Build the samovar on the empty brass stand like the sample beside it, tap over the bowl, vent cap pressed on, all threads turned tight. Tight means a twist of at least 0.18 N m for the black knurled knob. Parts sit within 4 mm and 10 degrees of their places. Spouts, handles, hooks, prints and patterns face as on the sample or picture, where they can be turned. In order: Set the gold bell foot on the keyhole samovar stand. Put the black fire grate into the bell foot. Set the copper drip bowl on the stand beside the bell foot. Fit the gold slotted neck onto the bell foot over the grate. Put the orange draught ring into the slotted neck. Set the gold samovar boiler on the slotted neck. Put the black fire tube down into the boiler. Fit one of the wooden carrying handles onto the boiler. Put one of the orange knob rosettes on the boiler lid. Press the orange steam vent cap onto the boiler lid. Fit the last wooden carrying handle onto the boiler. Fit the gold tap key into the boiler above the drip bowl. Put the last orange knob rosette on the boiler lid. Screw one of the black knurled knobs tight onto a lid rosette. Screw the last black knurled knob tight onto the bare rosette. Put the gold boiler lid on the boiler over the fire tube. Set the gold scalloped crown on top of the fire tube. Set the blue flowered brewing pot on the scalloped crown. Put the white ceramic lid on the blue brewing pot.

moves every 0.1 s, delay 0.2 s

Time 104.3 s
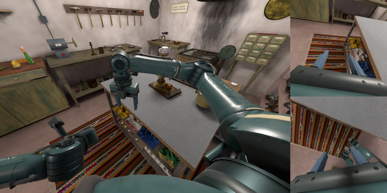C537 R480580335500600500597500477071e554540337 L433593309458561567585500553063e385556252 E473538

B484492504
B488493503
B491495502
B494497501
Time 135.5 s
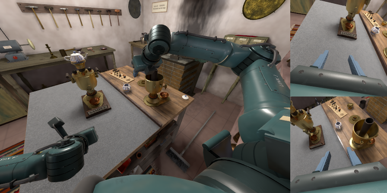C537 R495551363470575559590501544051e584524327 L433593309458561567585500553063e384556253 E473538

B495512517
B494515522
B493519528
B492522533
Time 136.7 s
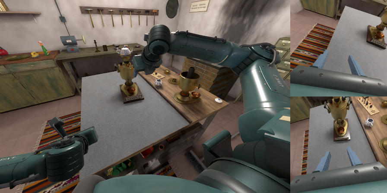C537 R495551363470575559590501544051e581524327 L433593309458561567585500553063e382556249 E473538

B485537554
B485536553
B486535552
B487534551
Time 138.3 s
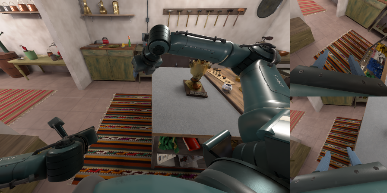C537 R495551363470575559590501544051e584524327 L433593310458561567585500553063e384556253 E473538

B510504493
B516506490
B521508487
B526511484
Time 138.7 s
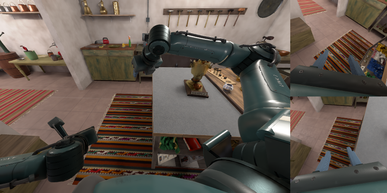C537 R495551363470575559590501544051e584524328 L433593310458561567585500553063e383556254 E473538

B532513480
B537514477
B541516475
B545517472
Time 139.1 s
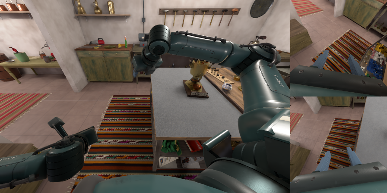C537 R495551363470575559590501544051e584524328 L433593310458561567585500553063e383556256 E473538

B550518469
B553520467
B556521466
B560522463
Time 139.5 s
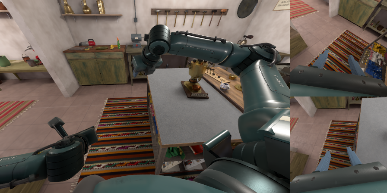C537 R495551363470575559590501544051e583524328 L433593309458561567585500553063e382556257 E473538

B562523462
B563523461
B565524460
B567524459
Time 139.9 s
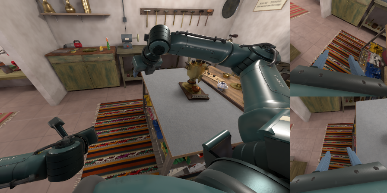C537 R495551363470575559590501544051e583524328 L433593309458561567585500553063e382556257 E473538

B568525458
B568525458
B567524458
B567524459
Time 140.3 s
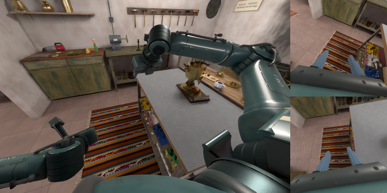C537 R495551363470575559590501544051e583524328 L433593309458561567585500553063e382556257 E473538

B566524459
B564523461
B561523462
B559522463
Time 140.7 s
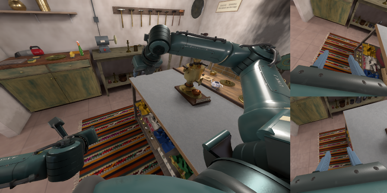C537 R495551363470575559590501544051e583524328 L433593309458562567585500553063e382556257 E473538

B556521465
B554520467
B550519470
B545517472
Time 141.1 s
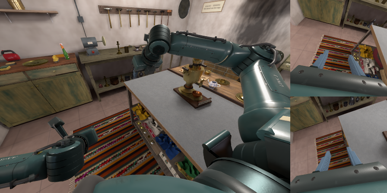C537 R495551363470575559590501544051e583524328 L433593309458561567585500553063e382556256 E473538

B540515475
B536514478
B531512481
B526510484
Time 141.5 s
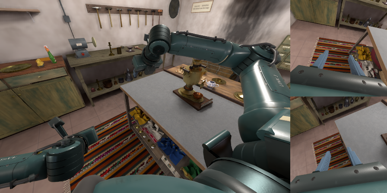C537 R495551363470575559590501544051e584524327 L433593309458561567585500553063e383556255 E473538

B521508487
B515506490
B510504493
hold
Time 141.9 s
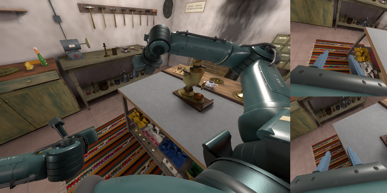C537 R495551363470575559590501544051e584524327 L433593309458561567585500553063e384556253 E473538

hold
hold
hold
hold
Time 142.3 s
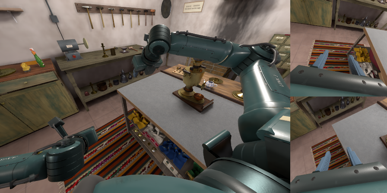C537 R495551363470575559590501544051e584524327 L433593309458561567585500553063e384556253 E473538

hold
hold
hold
B503502499
B507504497
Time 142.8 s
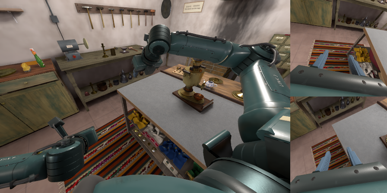C537 R495551363470575559590501544051e584524327 L433593309458561567585500553063e384556253 E473538

B512506496
B516508495
B521510493
B525512492
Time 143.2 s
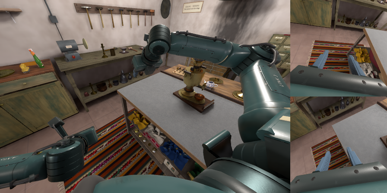C537 R495551363470575559590501544051e584524327 L433593309458561567585500553063e384556253 E473538

B528513490
B532515489
B536518488
B539519487
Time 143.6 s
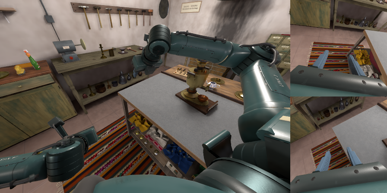C537 R495551363470575559590501544051e584524327 L433593309458561567585500553063e384556253 E473538

B543521485
B546522484
B549523483
B552525483
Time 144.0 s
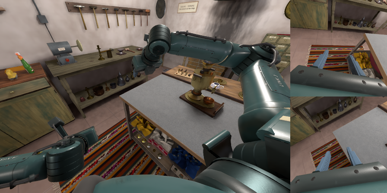C537 R495551363470575559590501544051e584524327 L433593309458561567585500553063e384556253 E473538

B555527482
B557527481
B559528480
B561529479
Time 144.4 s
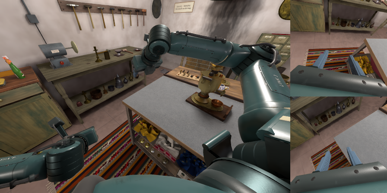C537 R495551363470575559590501544051e585524327 L433593309458561567585500553063e384556253 E473538

B562529479
B564530478
B565531478
B566531478
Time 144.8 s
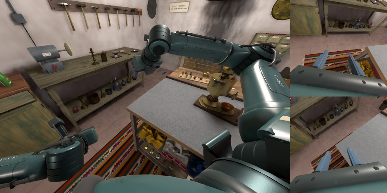C537 R495551363470575559590501544051e584524327 L433593309458561567585500553063e384556253 E473538

B566531478
B566532477
B567532477
B566531478
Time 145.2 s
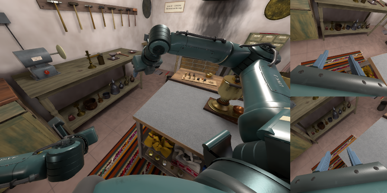C537 R495551363470575559590501544051e584524327 L433593309458561567585500553063e384556253 E473538

B565531478
B564531478
B563530479
B562529479
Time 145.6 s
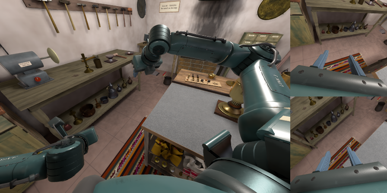C537 R495551363470575559590501544051e584524327 L433593309458561567585500553063e384556253 E473538

B560528479
B558528480
B556527481
B553525482
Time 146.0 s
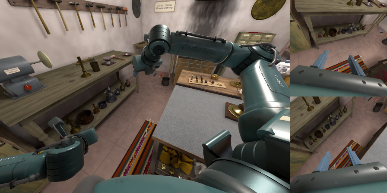C537 R495551363470575559590501544051e584524327 L433593309458561567585500553063e384556253 E473538

B550524483
B547523484
B544522485
B541520486
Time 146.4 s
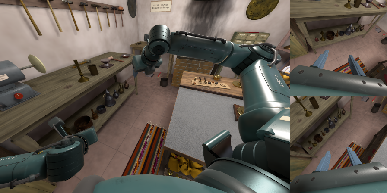C537 R495551363470575559590501544051e584524327 L433593309458561567585500553063e384556253 E473538

B538518488
B534516489
B530514490
B526513491
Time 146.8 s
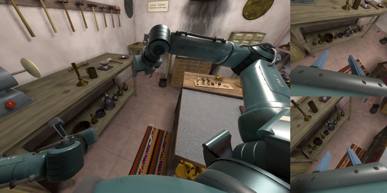C537 R495551363470575559590501544051e584524327 L433593309458561567585500553063e384556253 E473538

B522511492
B518509494
B513507495
B509505497
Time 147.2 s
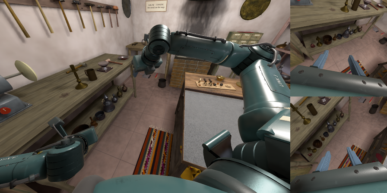C537 R495551363470575559590501544051e585524327 L433593309458561567585500553063e384556253 E473538

B505502498
hold
hold
hold
